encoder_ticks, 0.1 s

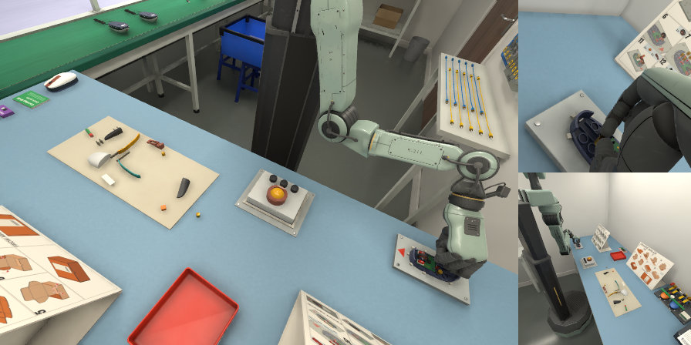R joints -52 16 94 -33 -85 55, 516 391 42, 7 4 -100, 99 -12 6, 0, tips 22 44 128, 25 67 131, 8 54 78, -13 50 69. Torso joints 650. Base. Camera 766 -152 621, -64 6 -76, -4 99 11
1458,2225,3118,1678,1086,2675,0,22,44,128,25,67,131,8,54,78,-13,50,69,650,0,0,2048

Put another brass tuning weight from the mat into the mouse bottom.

1472,2219,3114,1710,1103,2676,0,23,47,127,25,65,129,8,53,78,-13,50,70,650,0,0,2048
